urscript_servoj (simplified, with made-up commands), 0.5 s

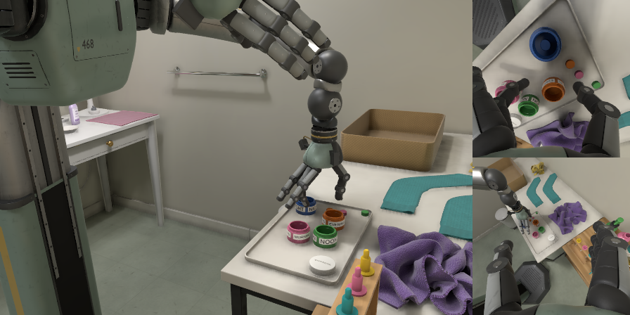R joints 88 75 -59 134 -64 7 -153, 499 -180 444, 50 56 -66, 68 -73 -10, 126, tips 0 -75 145, 23 74 147, 0 74 147, -23 74 147. L joints 77 30 -97 81 -74 -9 -6, 563 176 64, 1 -1 -100, 83 56 1, 73, tips 0 46 145, 23 -103 129, 0 -44 146, -23 -103 129. Torso joints 811. Camera 584 -709 473, -24 91 -33, 97 24 -4
right: servoj([1.5395, 1.3062, -1.0298, 2.3427, -1.1102, 0.1304, -2.6751])
right: rq_move(0)
right: set_thumb([0.000, -0.075, 0.145])
right: set_index([0.023, 0.074, 0.147])
right: set_middle([0.000, 0.074, 0.147])
right: set_ring([-0.023, 0.074, 0.147])
left: servoj([1.3484, 0.5274, -1.6957, 1.4174, -1.2899, -0.1622, -0.0972])
left: rq_move(108)
left: set_thumb([0.000, 0.046, 0.145])
left: set_index([0.023, -0.103, 0.129])
left: set_middle([0.000, -0.044, 0.146])
left: set_ring([-0.023, -0.103, 0.129])
set_torso([0.811])

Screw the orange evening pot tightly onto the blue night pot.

right: servoj([1.5363, 1.3077, -1.0312, 2.3448, -1.1074, 0.1277, -2.6763])
left: servoj([1.3436, 0.4368, -1.6827, 1.2828, -1.2924, -0.1446, 0.9898])
left: rq_move(106)
left: set_thumb([0.000, 0.047, 0.145])
left: set_middle([0.000, -0.045, 0.146])
set_torso([0.812])
